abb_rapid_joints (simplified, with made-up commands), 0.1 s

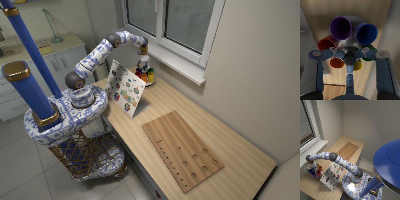R joints -4 56 11 62 -10 62 45, 656 102 885, 1 0 -100, 86 -50 0, 27, tips 0 -22 133, 17 9 133, -20 11 133. Torso joints 537. Base. Camera -62 -865 1675, 45 55 -70, 78 -63 0
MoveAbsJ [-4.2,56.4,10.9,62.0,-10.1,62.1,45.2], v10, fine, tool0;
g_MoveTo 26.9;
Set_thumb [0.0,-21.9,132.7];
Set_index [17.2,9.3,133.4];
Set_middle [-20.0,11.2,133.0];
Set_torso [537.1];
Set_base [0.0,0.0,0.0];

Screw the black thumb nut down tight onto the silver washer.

MoveAbsJ [-6.7,56.2,5.6,61.8,-4.8,61.8,66.8], v300, fine, tool0;
g_MoveTo 9.1;
Set_thumb [0.0,-11.9,127.7];
Set_index [4.2,2.3,124.4];
Set_middle [-5.0,3.2,124.0];
Set_base [0.0,0.1,0.0];
